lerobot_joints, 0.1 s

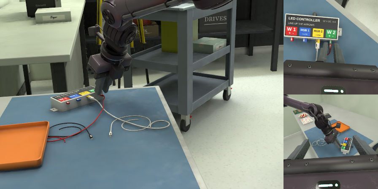R joints -6 52 13 117 -60 23 -132, 463 -181 296, 37 89 -26, 92 -40 -4, 110. L joints 62 26 -86 77 -44 -19 -102, 578 3 43, 33 -37 -87, -75 -67 0, 14. Torso joints 787. Camera 428 1053 400, 3 -94 -34, -100 -2 -4
{"right_j1.pos": -5.9, "right_j2.pos": 51.7, "right_j3.pos": 13.1, "right_j4.pos": 117.1, "right_j5.pos": -60.3, "right_j6.pos": 23.4, "right_j7.pos": -132.2, "right_grip.pos": 100, "left_j1.pos": 62.1, "left_j2.pos": 25.7, "left_j3.pos": -85.7, "left_j4.pos": 77.3, "left_j5.pos": -43.9, "left_j6.pos": -19.1, "left_j7.pos": -102.1, "left_grip.pos": 13, "t1.pos": 787.4}

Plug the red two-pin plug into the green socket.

{"right_j1.pos": -5.9, "right_j2.pos": 51.7, "right_j3.pos": 13.1, "right_j4.pos": 117.2, "right_j5.pos": -60.3, "right_j6.pos": 23.4, "right_j7.pos": -132.3, "right_grip.pos": 100, "left_j1.pos": 64.5, "left_j2.pos": 28.6, "left_j3.pos": -83.6, "left_j4.pos": 83.1, "left_j5.pos": -48.6, "left_j6.pos": -20.0, "left_j7.pos": -98.4, "left_grip.pos": 13, "t1.pos": 787.5}
